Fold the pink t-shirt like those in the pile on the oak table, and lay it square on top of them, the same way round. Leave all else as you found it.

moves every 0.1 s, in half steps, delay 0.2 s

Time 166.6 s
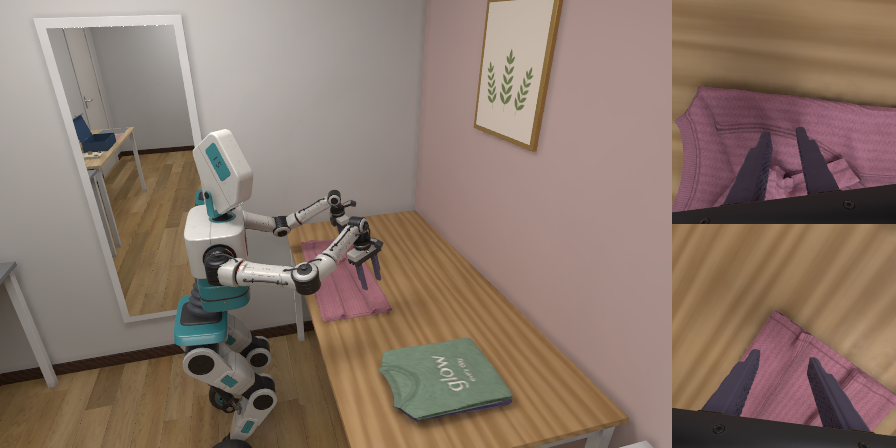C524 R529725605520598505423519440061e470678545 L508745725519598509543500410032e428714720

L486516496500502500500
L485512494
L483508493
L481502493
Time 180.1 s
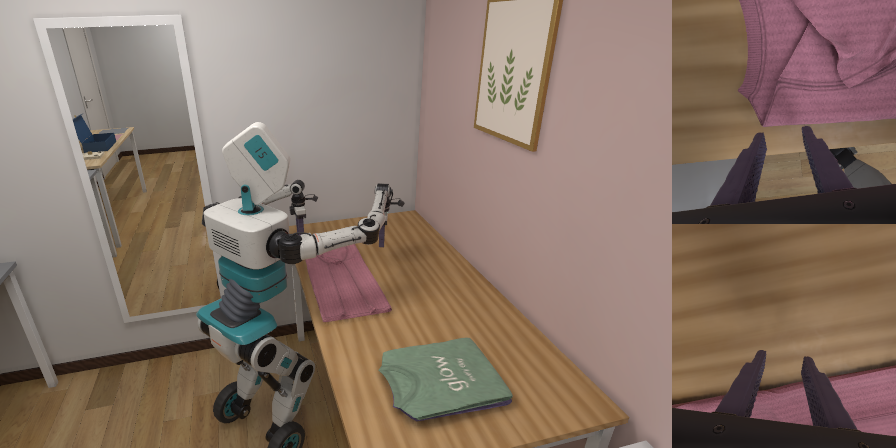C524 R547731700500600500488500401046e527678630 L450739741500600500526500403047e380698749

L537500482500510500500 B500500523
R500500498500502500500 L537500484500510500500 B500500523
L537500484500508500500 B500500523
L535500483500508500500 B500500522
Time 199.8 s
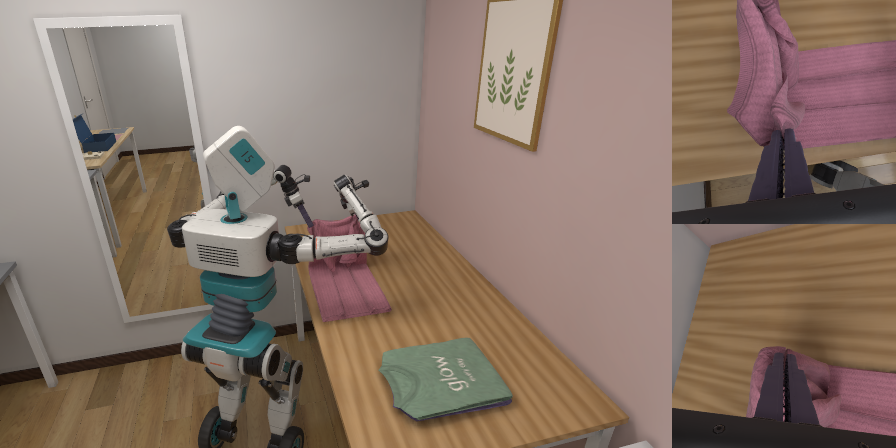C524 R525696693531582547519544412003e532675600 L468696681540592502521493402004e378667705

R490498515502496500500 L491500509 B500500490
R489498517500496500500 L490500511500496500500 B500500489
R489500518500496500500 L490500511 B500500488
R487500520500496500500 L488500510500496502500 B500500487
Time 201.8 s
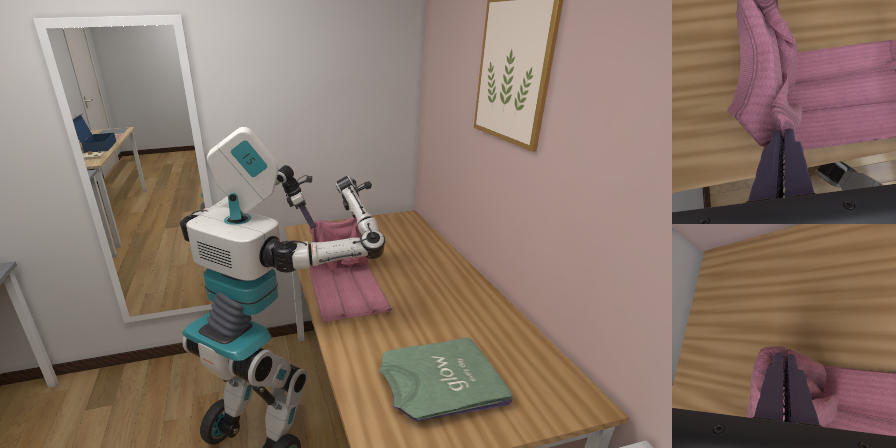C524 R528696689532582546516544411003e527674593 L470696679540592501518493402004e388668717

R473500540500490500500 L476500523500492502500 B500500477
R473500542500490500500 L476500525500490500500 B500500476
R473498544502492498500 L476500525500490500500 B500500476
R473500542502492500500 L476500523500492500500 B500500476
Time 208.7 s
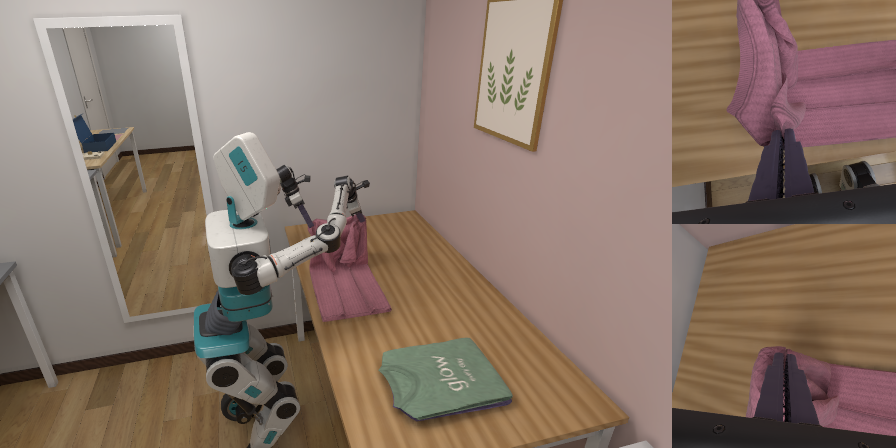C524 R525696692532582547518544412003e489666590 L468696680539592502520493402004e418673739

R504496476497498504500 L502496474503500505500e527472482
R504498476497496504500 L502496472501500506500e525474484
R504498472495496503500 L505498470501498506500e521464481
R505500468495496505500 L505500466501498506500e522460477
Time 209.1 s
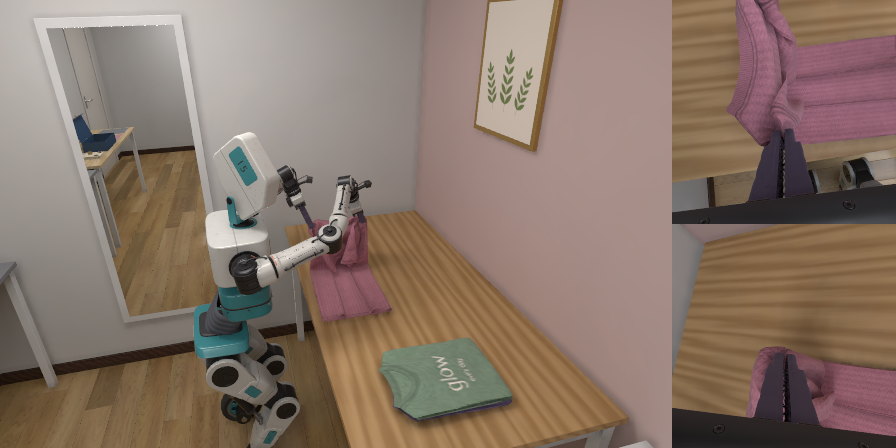C524 R526695687528584546519542411003e490665587 L469695675535593504521496402004e423667735

R505500466495498505500 L506500464501500508500e522460475
R506502464495498505500 L506500462503500509500e525458472
R506502464495496503500 L506502460503500509500e525458468
R508508461495496505500 L509506459503500507500e524460465
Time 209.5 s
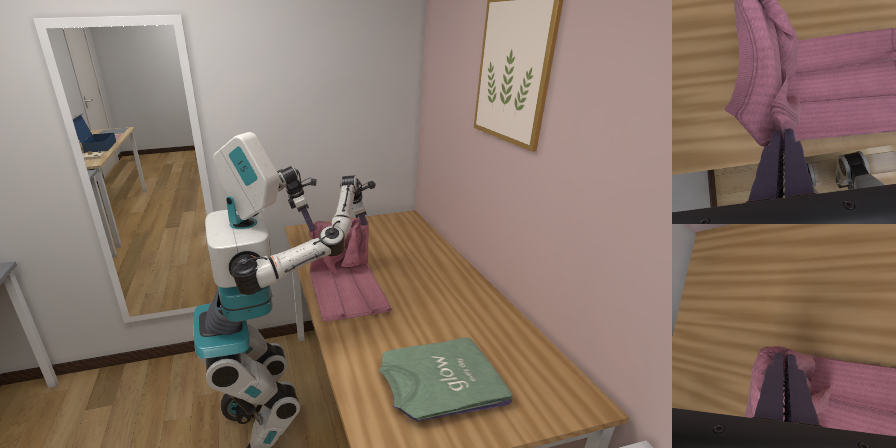C524 R527695679525587543520539410003e492665583 L470695667529595506522500402004e429658730

R509514459495498505500 L509512457503500507500e524460461
R509520457495498505500 L509522455503500509500e523458459
R509526455495496507500 L510528453503500509500e527468458
R509532455495496507500 L509530455503500509500
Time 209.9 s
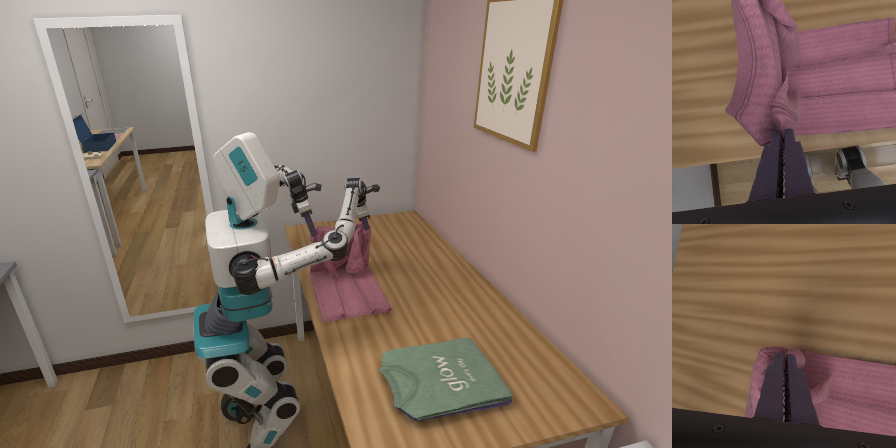C524 R529698670520589541520537409003e495667577 L472698658523597509522504403004e434649722

R509534455495498505500 L509532455503500509500
R509534457495498505500 L509534455505500507500
R511532457495498505500 L507532457505500507500
R509532459495498505500 L509532459503500507500
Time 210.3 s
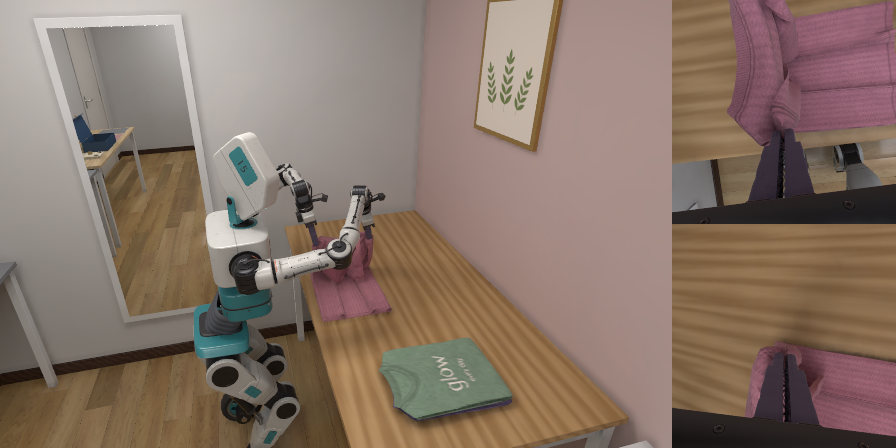C524 R531705661515591538521535409003e498672569 L475705648517598513522509403004e443647711

R508534463495498505500 L508534461501500506500
R508534465495498505500 L508534463503500507500
R508532465495498505500 L506532464503500507500
R507530469495498503500 L505530468503498505500
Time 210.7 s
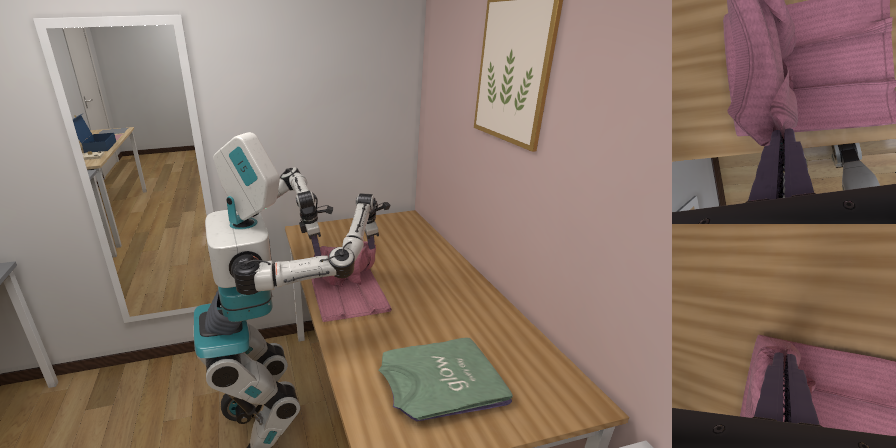C524 R533713652511593535521532408003e499677563 L476713639512598515522512403004e451649702

R507530471495500503500 L507528471501498504500
R506528475495500503500 L506528473501500504500
R505524479495498503500 L506524477501500504500
R502514486 L502514486
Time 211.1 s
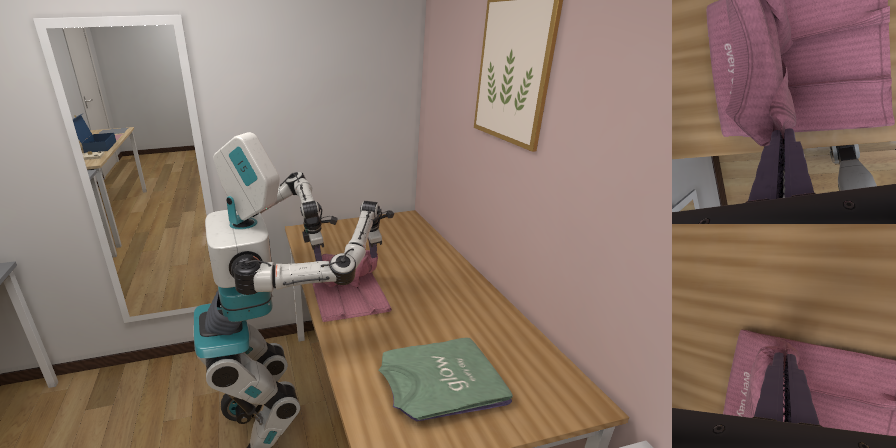C524 R535719646508594532521530407003e500680559 L478719633508598517522515404004e455652694

hold
R500500500
hold
R500500500
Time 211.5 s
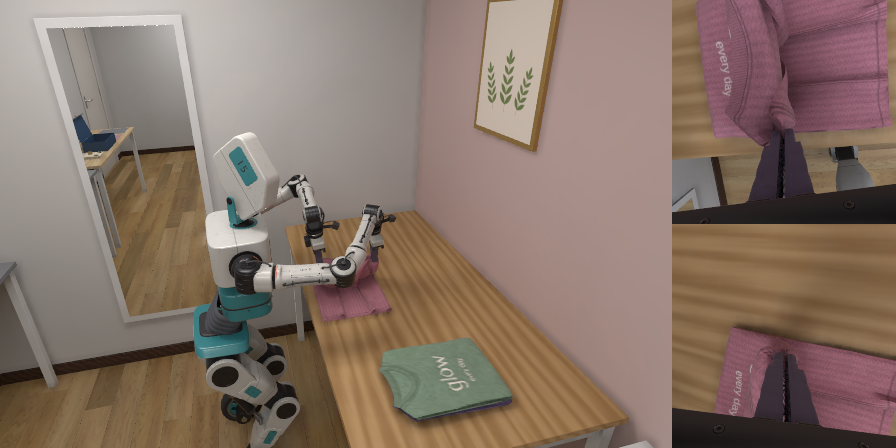C524 R535721644507595531521529407003e500681558 L478721631507598517522515404004e456653692

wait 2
R503506492502500502500 L502506490503500505500
R505512483501500504500 L505512481507498507500
R506518475501498506500e501506480 L506518473509498509500
R504522474499498508500 L505520468507498509500
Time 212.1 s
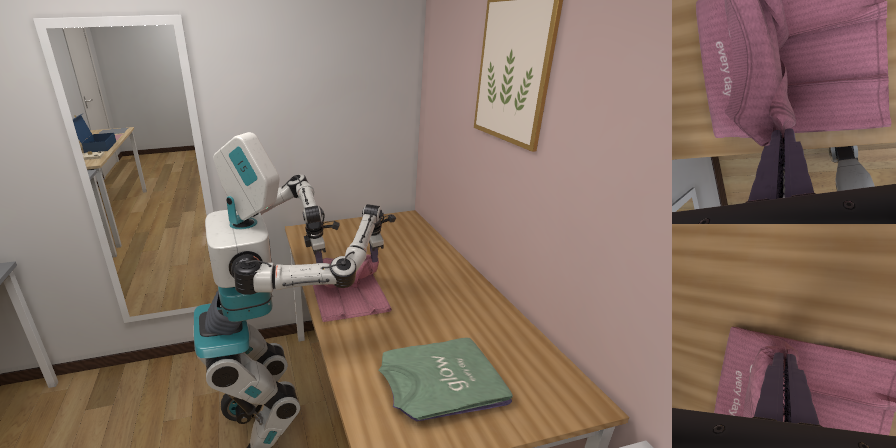C524 R535722643506595531521530407003e500682557 L478722630505598519522517404004e458654689

R506524473499498508500 L505524468509498509500
R506524473501498508500 L507526469508498511500
R506526475 L507526471507500509500
R504528476502500502500 L504526472505500505500
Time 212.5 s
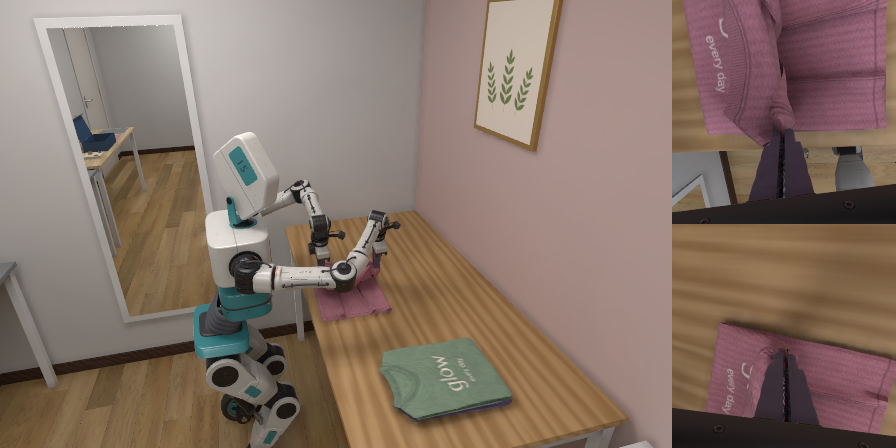C524 R536727637500595531521531407003e500684553 L480727623497597525522525406004e462657677

R503524480 L504526476
R505522483 L505524479
R504522486 L504520485500500498500e501504480
R502518488502500500500 L502516488502500500500
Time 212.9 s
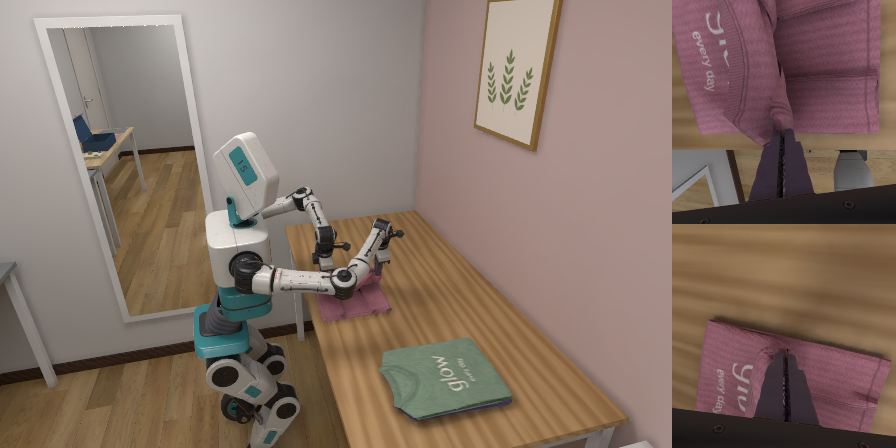C524 R537732632499595532520532408003e500688548 L481732617493596528521529407004e463661669

R501510494 L499508492
L498504498500500500500
hold
hold
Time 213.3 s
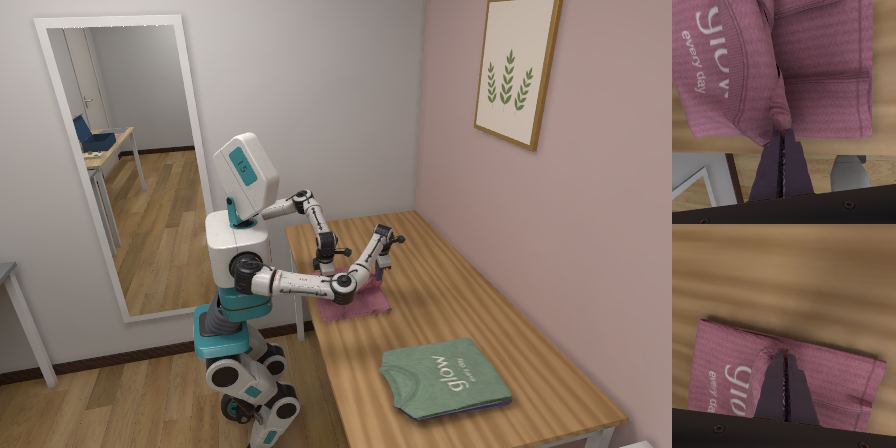C524 R538735630498594533520533408003e499690547 L481735615493595529521530407004e463661667

hold
R501512496 L503514496
R501526494 L503526494
R501534492500498502500 L501532492
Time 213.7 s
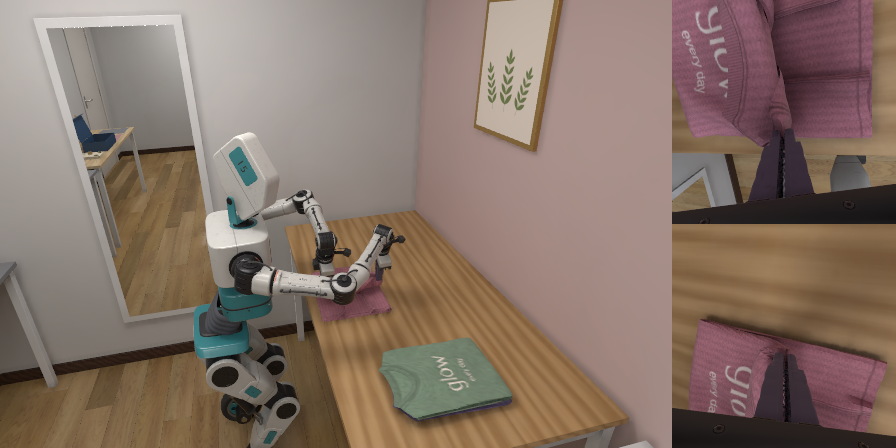C524 R538735630498594533520533408003e499690546 L481735615494596529521529407004e464662667

R501530494 L501530492
R501518496498500500500 L501518496
hold
R500500500 L500500500
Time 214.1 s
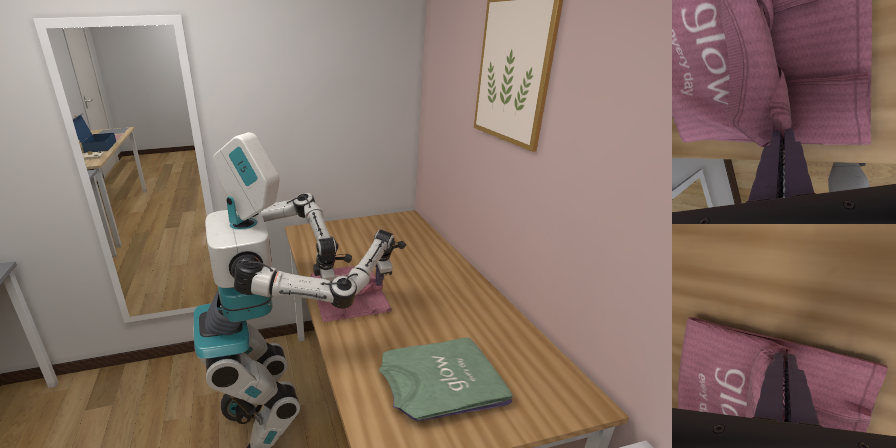C524 R538742629497594533521533408003e499693546 L482742614493595529521530407004e464665665

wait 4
R500500500500500500510 L500500500500500500510
R500500500500500500506 L500500500500500500506
hold
hold
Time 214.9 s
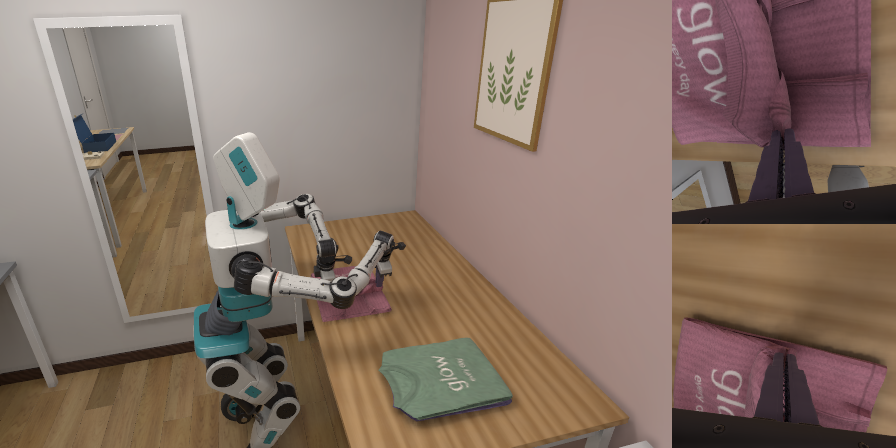C524 R538742629498595532521532408003e499693546 L482742614494596529521529407004e464665665

hold
L500500500500500500497
hold
L500500500500500500505
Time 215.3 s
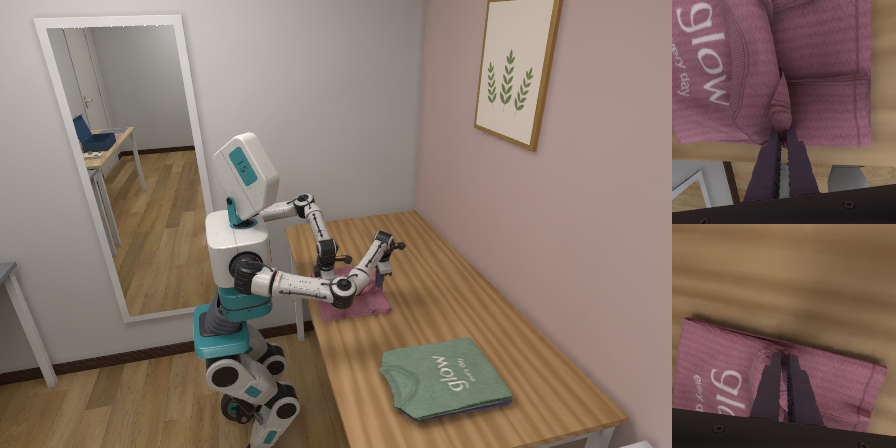C524 R538742629498595532521532408008e499693546 L482742614494596529521529407004e464665665

hold
hold
L500500500500500500497
hold
hold
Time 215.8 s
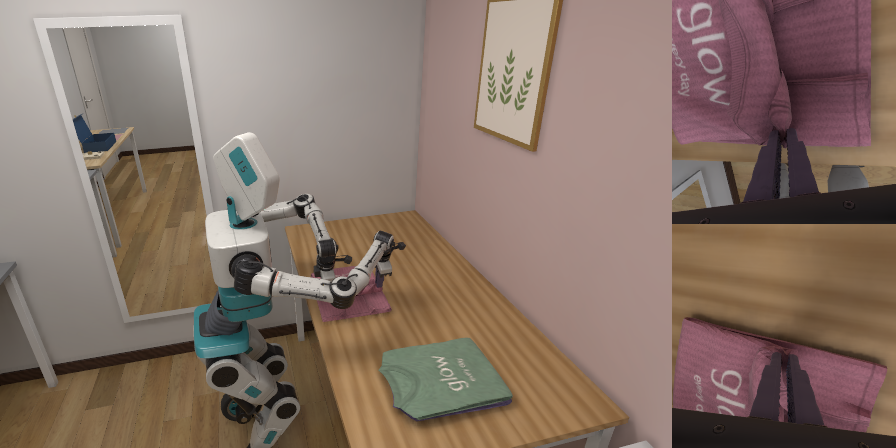C524 R538742629498595532521532408008e499693546 L482742614494596529521529407009e464665665

hold
L500500500500500500505
hold
hold
hold
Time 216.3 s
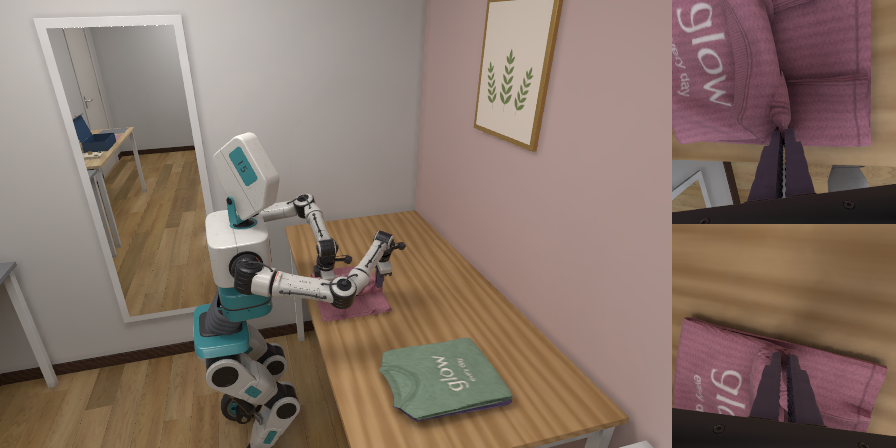C524 R538742629498595532521532408008e499693546 L482742614494596529521529407005e464665665

L500500500500500500497
hold
hold
L500500500500500500509
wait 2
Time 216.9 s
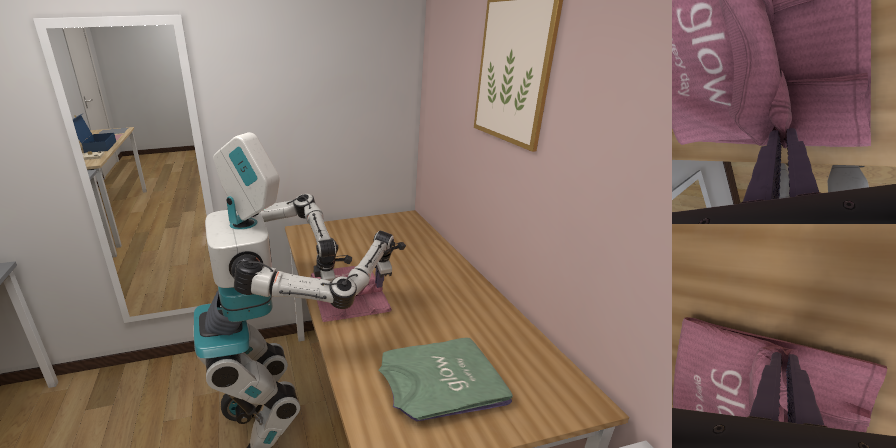C524 R538742629498595532521532408008e499693546 L482742614494596529521529407005e464665665

hold
hold
hold
hold
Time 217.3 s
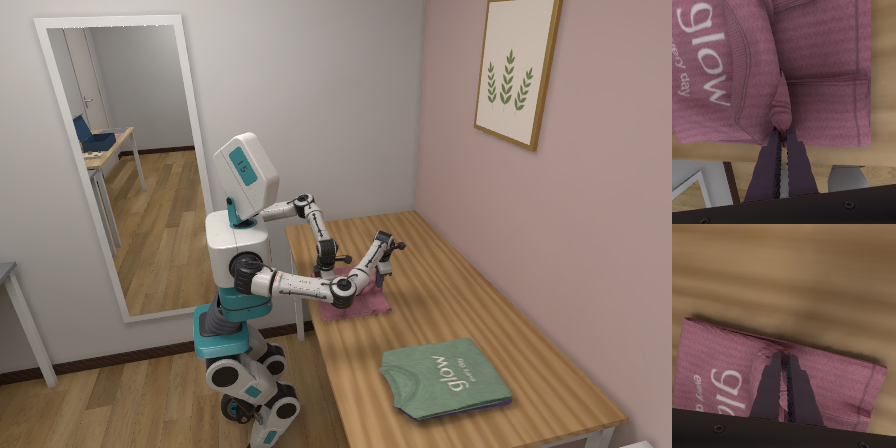C524 R538742629498595532521532408008e499693546 L482742614494596529521529407009e464665665

hold
hold
hold
hold
hold
hold
hold
hold
hold
hold
hold
hold
hold
hold
hold
hold
hold
hold
hold
hold
hold
hold
R500500500500500500508 L500500500500500500508
hold
R500498500
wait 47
R500500500500500500508 L500498500500500500508
hold
R500498498500500500516 L500498498500500500516
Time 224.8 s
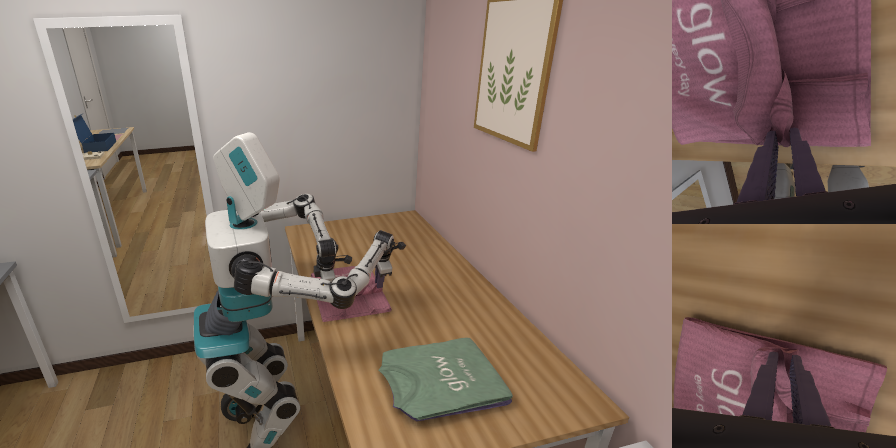C524 R538742629498595532521532408016e499693546 L482742614494596529521529407017e464665665

L500498498
R500496498500500500508 L500496498500500500518
R500496498 L500496498
R500496498500500500505 L500496498498500500505
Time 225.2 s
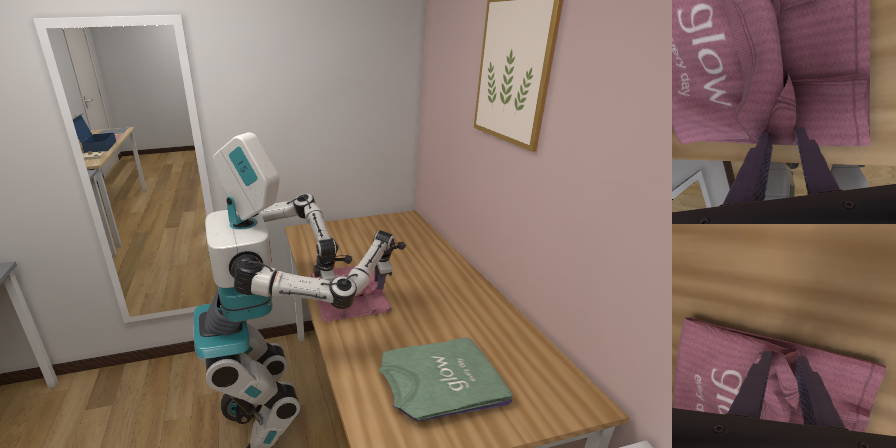C524 R538742629498595532521532408040e499693546 L482741613494596529521529407041e464665665

R500496498 L500496498
R500492498498500500500 L500494498498500500500
R501488496494500497500 L501488496496500499500
R501486494492500497500 L501484494494500499500
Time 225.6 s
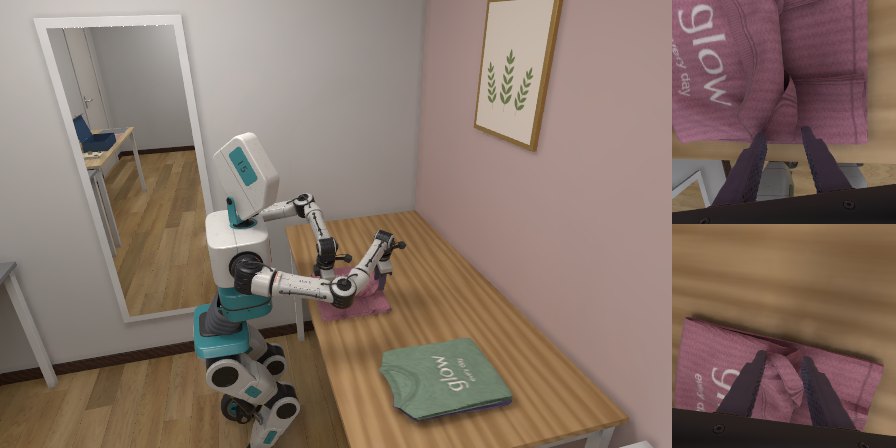C524 R538741628498595532521532408045e499692545 L482741613494596528521529406046e464665665

R503482494492500499500 L501482494492500499500
R503478494492500499500e503476509 L501480494492500499500
R501478496492500499500 L501478496494500499500
R499480496492500499500 L501478496494500499500
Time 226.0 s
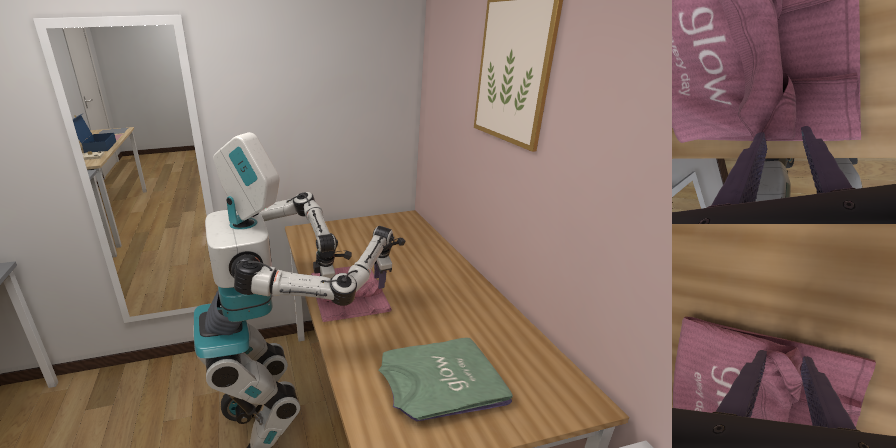C524 R539737627499596527521527406045e500688547 L482737612495597523521524405046e464663668

R500480498492500499500 L502480500492500499500
R500482502490500498500 L501482504490500498500
R497482506488500500500 L499484508488500498500
R494484509486500500500 L500484514488500498500
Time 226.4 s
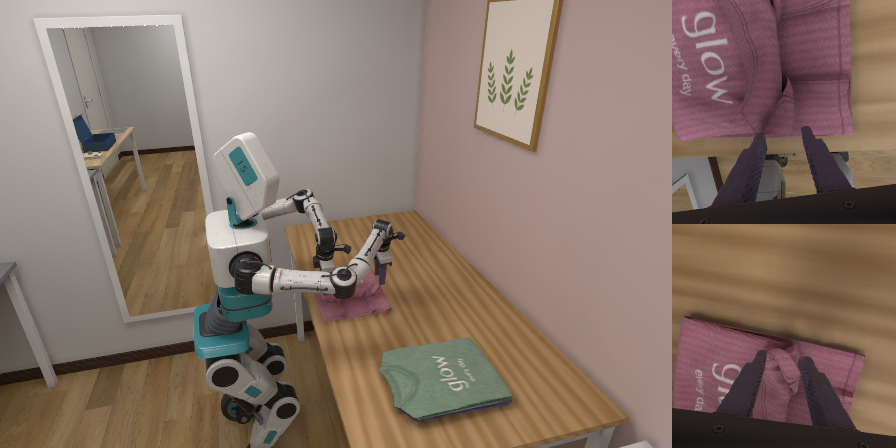C524 R539732626500598521522521405045e500684551 L483732611496598518521518404046e463661672

R494484513486500500500 L501482518488500498500e491486543
R491484517488498500500 L498484524490500498500e488486549
R491482521488498500500 L498484528490500498500e490498549
R490484523488500500500 L499484530490500498500e487502555
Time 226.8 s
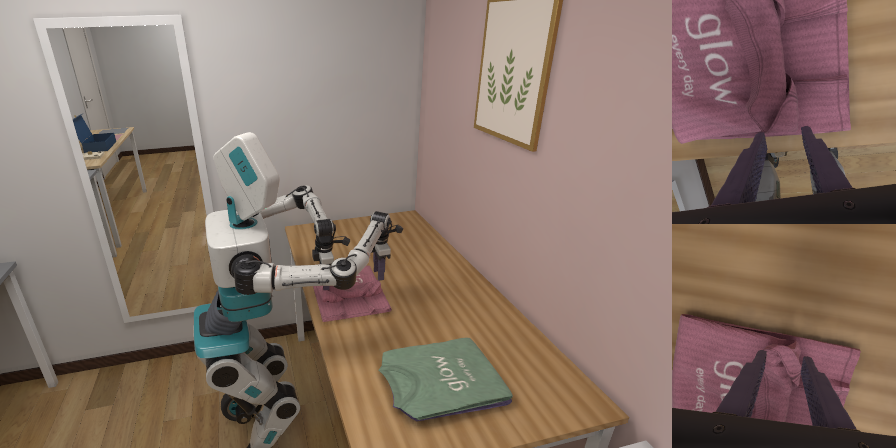C524 R537729629500599511522511403045e500680559 L483729615498600509522509403046e461659682

R488482526488500500500 L501484535488500498500
R488484524488500500500 L499486532490500498500
L499492518
L499498504
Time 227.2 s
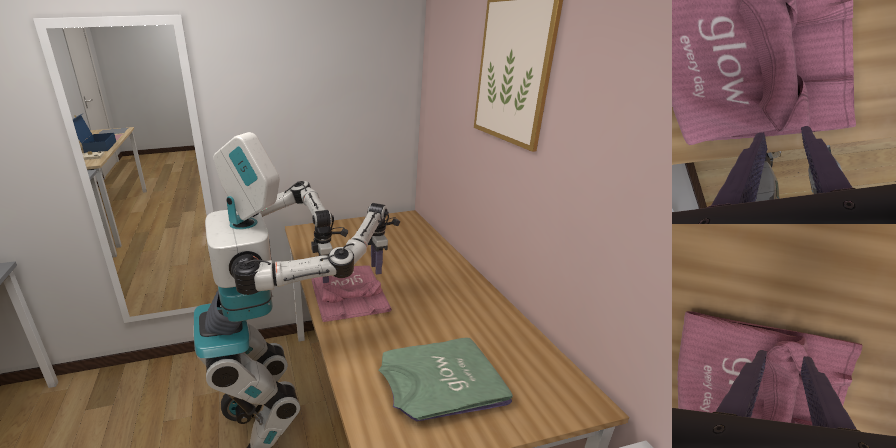C524 R535725634500600502522502403045e498675571 L482725622500600501522501402046e458660694

hold
R500500502
R497502508500500498492 L499502506498498498492
R493512517497500495500 L502512514497498495500
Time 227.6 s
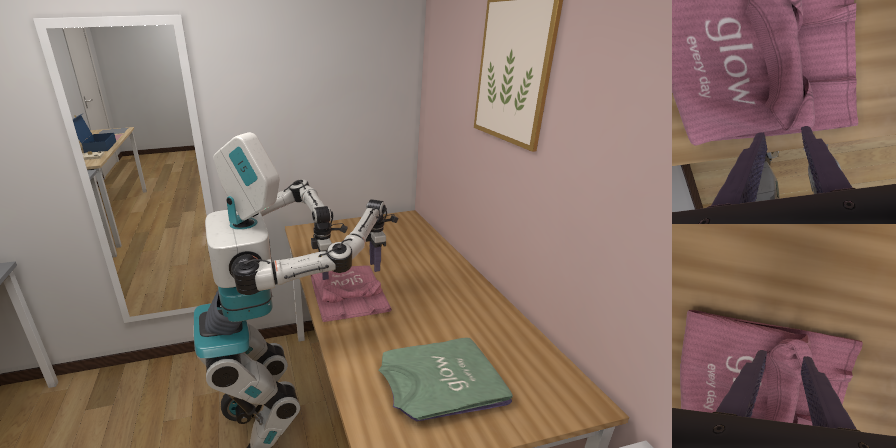C524 R535724635500600500522500402045e498675572 L482724623500600500522500402046e458660694

R490522527493500493485 L504520523495500495485
R487524530493500493500 L504524525493500495500
R487524528493500493493 L504522525493500493488
R490524525493500491500 L505522521493500493500
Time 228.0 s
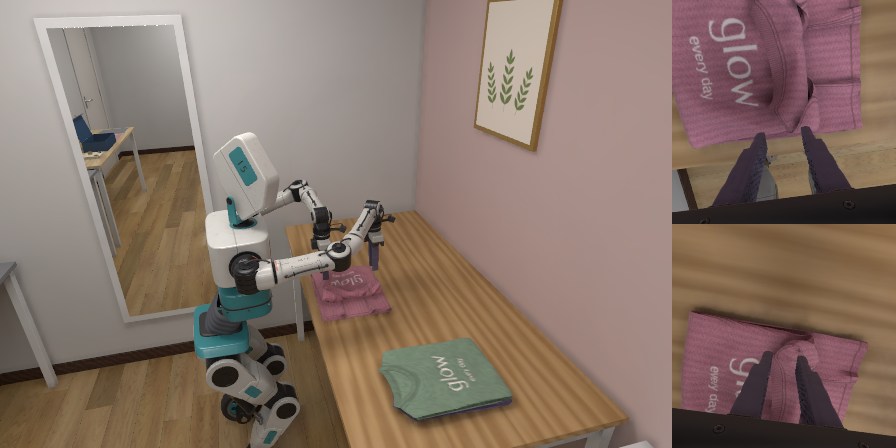C524 R533727639504600497522496403030e496676576 L483727627503600497522496403030e456662701

R490522523495498491492 L505524519493498493493
R493522517495498491500 L503524517495498493500
R494522513493500493494 L502522512495500493493
R496522512493500493500 L503522509493500493500
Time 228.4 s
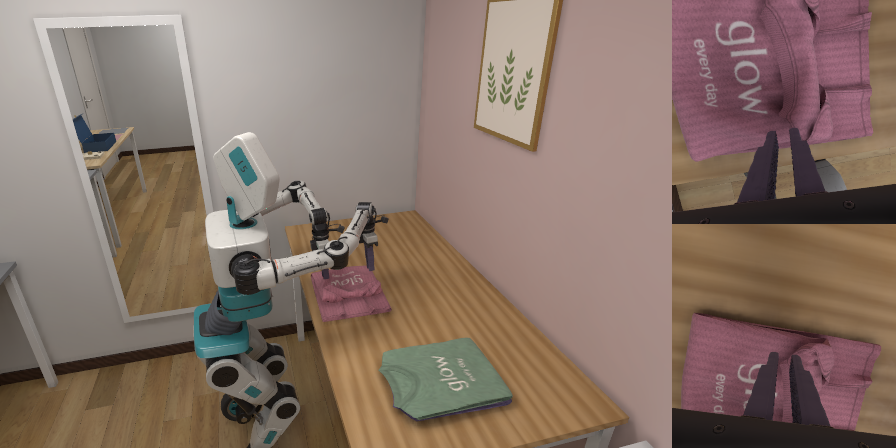C524 R531732644510599493522490403015e495678581 L483733631508599491523490403016e453666708

R496522510493500491500 L503522507493498495500
R499522504495500493500 L504522503493498495500
R500524500495500495500 L502522500495500495500
R502524498494500497500 L500524500496500497500
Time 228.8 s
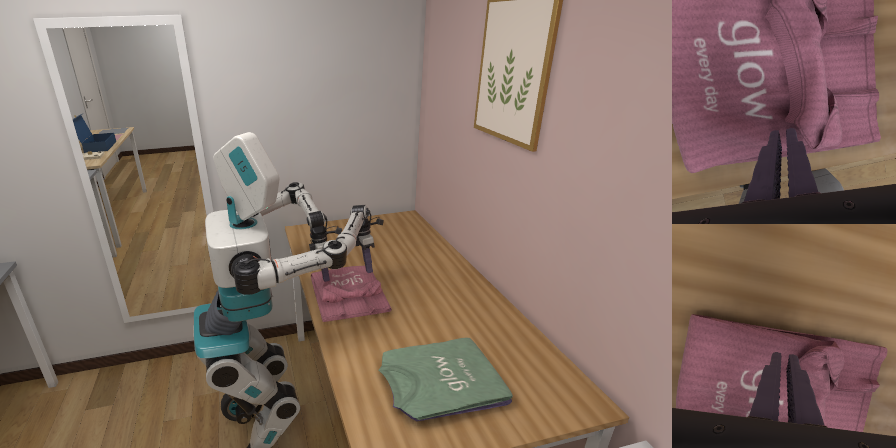C524 R530737647516598487522484404008e493680585 L484737633513598487523484404008e450670713

R500524498494498497503 L500526498494500499503
R501524496496500499503 L501524496494500499503
R501522496496500499503e497502506 L501520494496500499503e497506506
R503514494496500499503 L501514494498500500503
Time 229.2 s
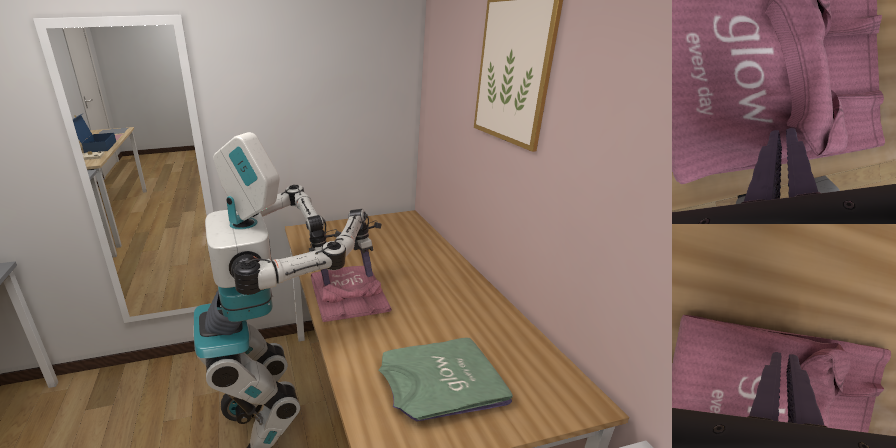C524 R530743646518597484522480405008e492682587 L484743633515597483522479405008e449674715

R502508490498500500495 L502510490498500500496
R503508482 L505508483
R506506475 L506506477
R506504473 L504502472
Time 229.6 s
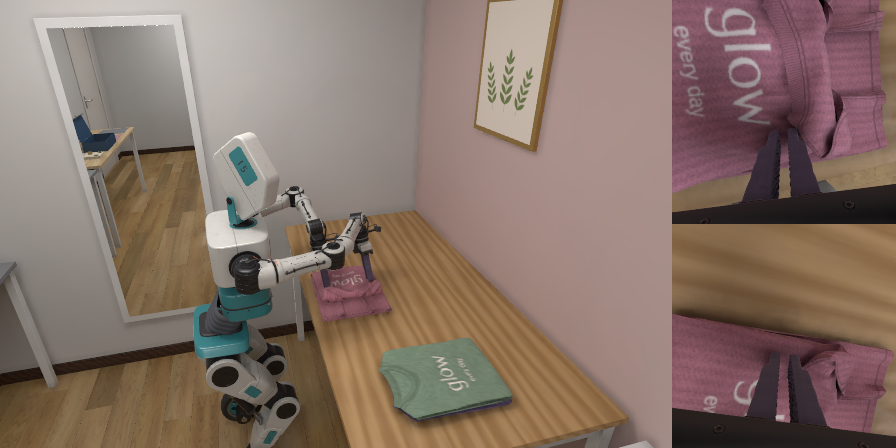C524 R530746644518597481522478405008e493682585 L485746631515597481522478405005e450675714

R506500475 L506500473
R506500475 L506500473
R506500473 L506500473
R507500471 L506500473
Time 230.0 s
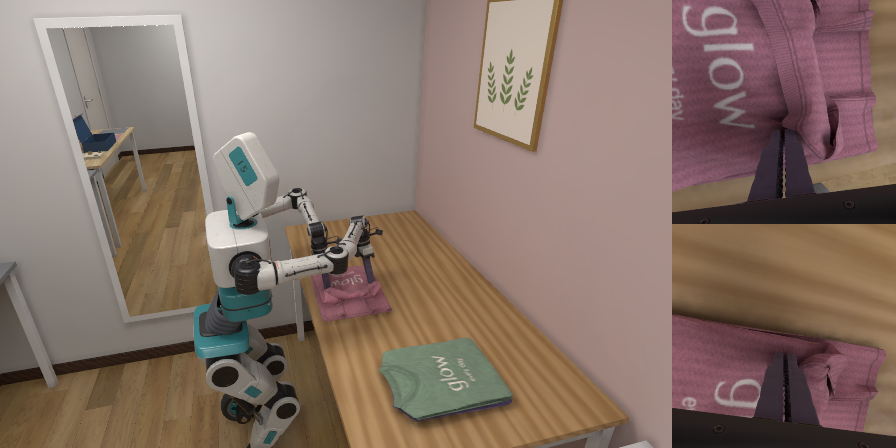C524 R532746639519597482522478405003e495683579 L486746625515597481522478405005e454675709

R507500471 L507500471
R505500470 L507500469
R505500468 L507500469
R507500469 L507500469
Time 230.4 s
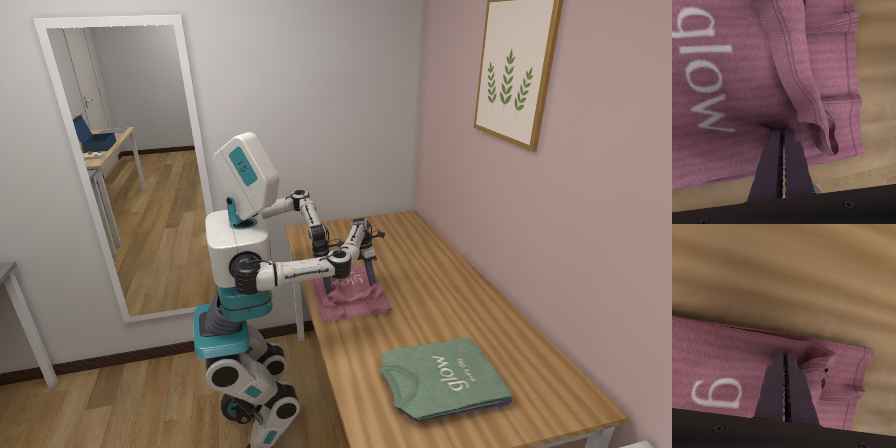C524 R533746632519597482522478405003e497684572 L487746619515597481522478405005e457675703

R507500469 L507500469
R507500469 L507500471
R507500469 L507500471
R507500471 L507500471
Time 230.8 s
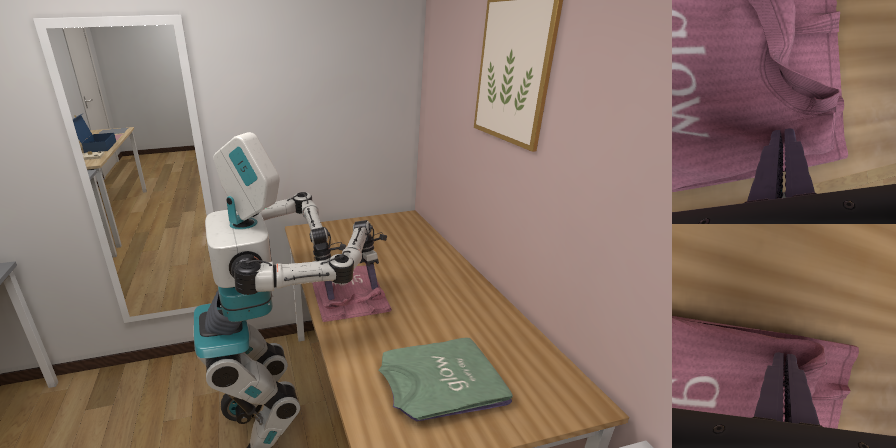C524 R535746625519597482522478405003e499684566 L489746612515597481522478405005e460676696

R507500471e505494470 L507500471e510494473
R507500471 L507500471
R507500471498500500500 L507500471498500498500
R507502469 L507500471
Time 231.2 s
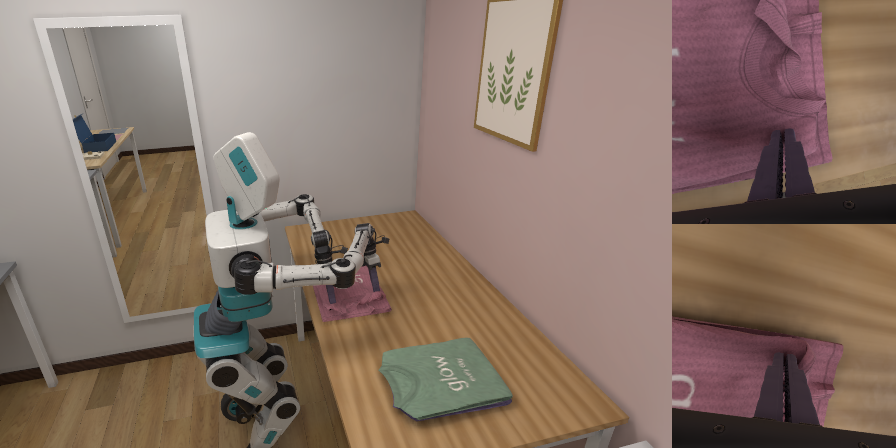C524 R536746619519597482522478405003e500684559 L490746605515597481522478405005e462675690

R507502469 L507500471498500500500
R507500469498500500500 L507500471
R507500469 L506500473498500500500
R507500469 L506500473
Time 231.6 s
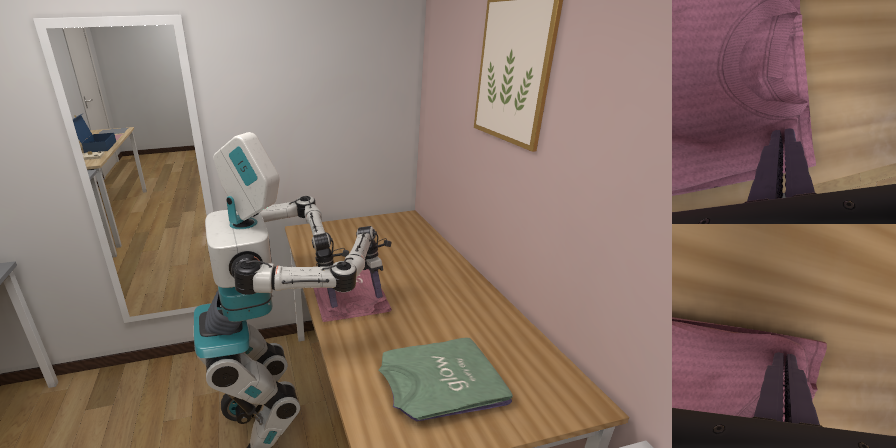C524 R538747612519596481522477405003e500684554 L492747599515597480522477405005e464676684

R507502471 L506502473
R507502471498500500500 L504502472498500500500
R507500471 L504500474
R506500473 L506500477
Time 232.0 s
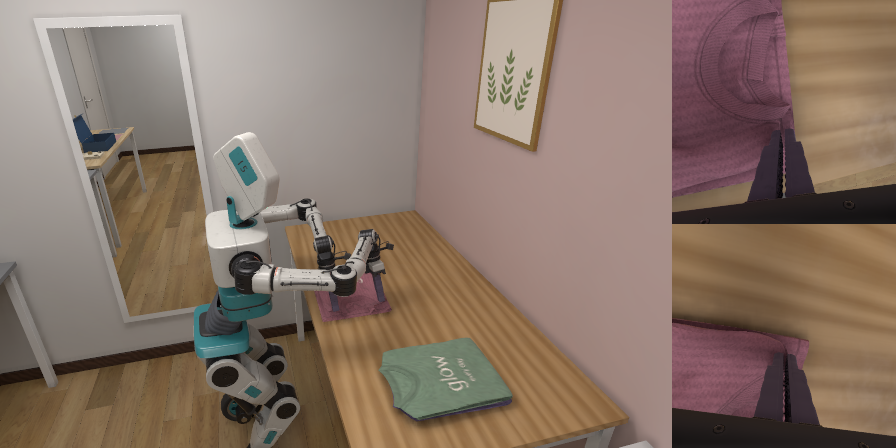C524 R539747605519596480522476405003e500684548 L493747593515597479522476405005e465677679

R506500475 L506500477498500498500
R504500476498500500500 L505500479
R503500478 L505500483498500500500
R505498481 L503498484
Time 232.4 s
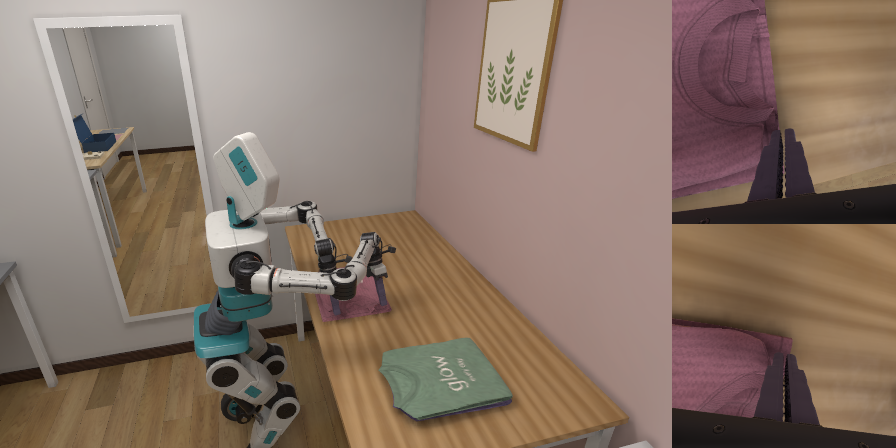C524 R540747600519596479522475406003e500684543 L494747588516596478522475406005e465678675

R504494485e500490490 L502494486
R504486485 L502488486
R502480486 L502480488
R502476488 L504474490e500480488
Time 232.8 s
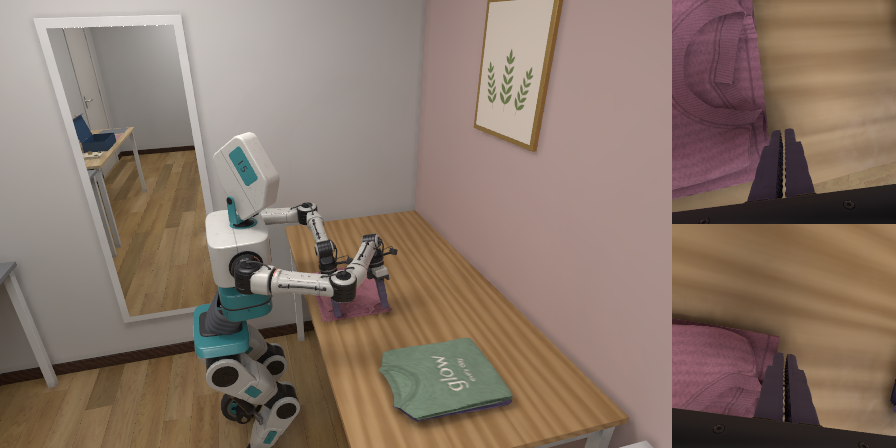C524 R541746596519596479522475406003e499683540 L495746584516596478522474406005e465677672

R502470488 L504470490
R502468490 L501468492
R501472492 L501472494
R501484496 L500484498
